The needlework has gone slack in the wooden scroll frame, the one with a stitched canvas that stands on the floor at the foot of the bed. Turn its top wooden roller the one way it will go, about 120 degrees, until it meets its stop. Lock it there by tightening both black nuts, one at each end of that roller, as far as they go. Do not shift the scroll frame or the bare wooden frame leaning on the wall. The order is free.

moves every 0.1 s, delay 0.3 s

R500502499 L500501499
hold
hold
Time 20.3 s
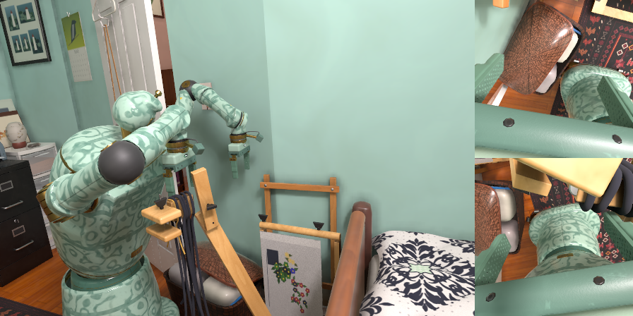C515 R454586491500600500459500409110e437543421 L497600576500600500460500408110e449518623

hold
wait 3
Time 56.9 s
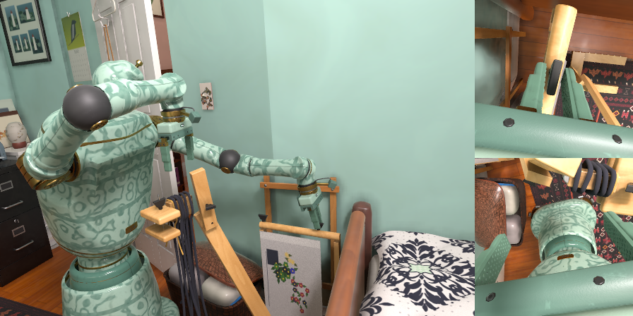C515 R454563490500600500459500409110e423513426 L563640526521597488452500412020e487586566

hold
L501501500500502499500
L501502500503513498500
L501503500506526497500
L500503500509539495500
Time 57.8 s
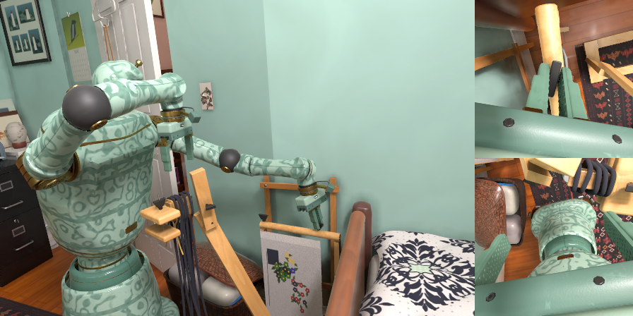C515 R454563490500600500459500409110e423513426 L563640526521597487419510443012e487585566

L501504501513555492500
L501504501513555491500
L501504501512556491500
L501504501511555492500
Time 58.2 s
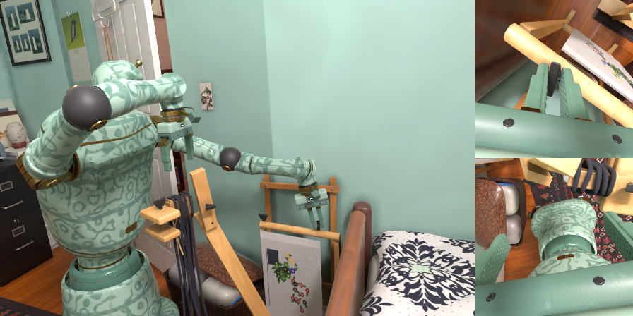C515 R454563490500600500459500409110e423513426 L563640526519597487405522523015e488584566

L501504500511555492500
L501504500511555492500
L501504500510555493500
L501504500509550494500
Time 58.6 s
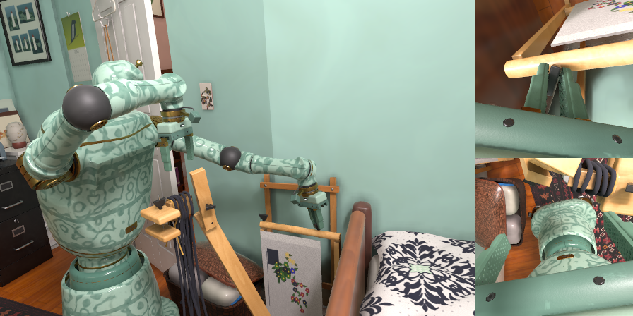C515 R454563490500600500459500409110e423513426 L563640526520597489448520583014e488583566

L501504500508542495500
L500504501506531496500
L500504501504521498500
L501504501503511499500
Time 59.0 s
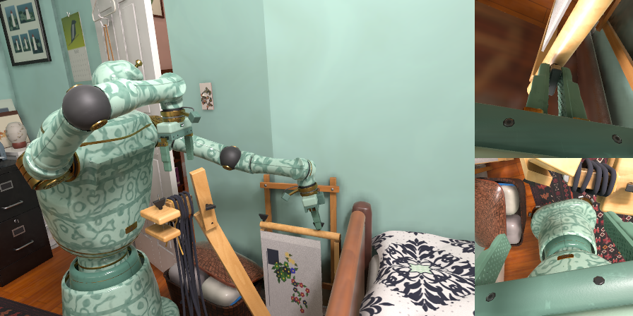C515 R454563490500600500459500409110e423513426 L563640526521597489525506597012e488583567

hold
hold
hold
L500504500501500500519
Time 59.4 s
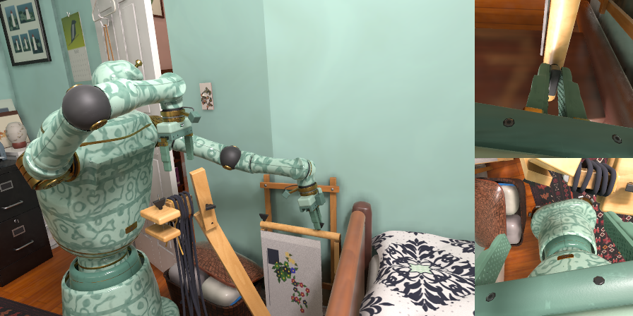C515 R454563490500600500459500409110e423513426 L563640526521597488556498583012e488583568

hold
hold
hold
L499495501500499500510
